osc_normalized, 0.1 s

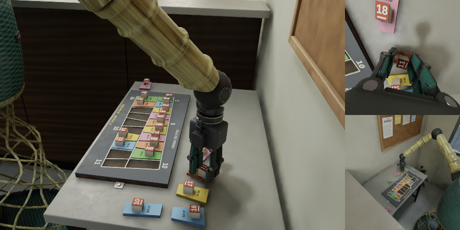R 695 -510 32, -1 0 -100, 61 -79 -1, 40. Base. Camera 457 -1090 541, 22 84 -49, 97 -24 1

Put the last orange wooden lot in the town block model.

[0.000, 0.000, 0.000, 0.000, 0.000, 0.000, 0.28, 0.000, 0.000, 0.000]
